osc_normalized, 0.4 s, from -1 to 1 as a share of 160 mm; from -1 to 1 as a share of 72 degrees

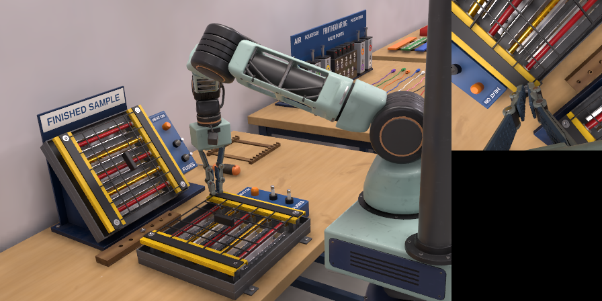R 590 -127 88, 0 0 -100, 50 87 0, 8. Base. Camera -316 909 714, 60 -72 -36, -79 -61 -8

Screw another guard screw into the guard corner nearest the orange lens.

[0.000, -0.001, 0.005, 0.004, 0.002, -0.004, 0.74, 0.000, 0.000, 0.000]
